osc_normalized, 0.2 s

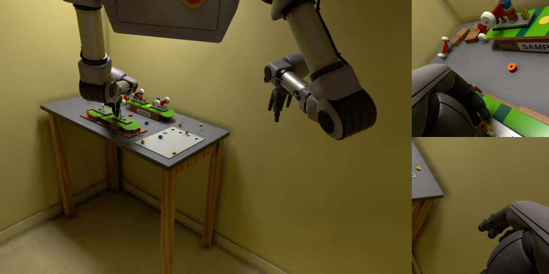R 306 -329 1006, 0 0 -100, 100 0 0, 96, tips 15 -12 123, 26 105 124, 5 106 125, -16 106 122, -40 102 103. L 526 363 848, 0 0 -100, -87 -49 0, 15, tips 15 -32 124, 22 -62 126, 5 -62 126, -11 -40 66, -27 -38 59. Base. Camera -693 -130 1348, 90 4 -43, 9 -99 8

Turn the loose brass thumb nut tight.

[0.000, 0.000, 0.000, 0.000, 0.000, 0.000, -1.00, 0.000, 0.000, 0.000, 0.000, 0.000, 0.000, 0.000, 0.000, 0.000, 0.000, 0.000, 0.000, 0.000, 0.000, 0.000, -0.001, 0.003, -0.001, 0.007, 0.002, -0.006, 0.90, 0.000, -0.019, 0.000, -0.007, 0.029, 0.000, 0.000, 0.025, 0.000, 0.000, 0.000, 0.000, 0.000, 0.000, 0.000, 0.000, 0.000, 0.000]
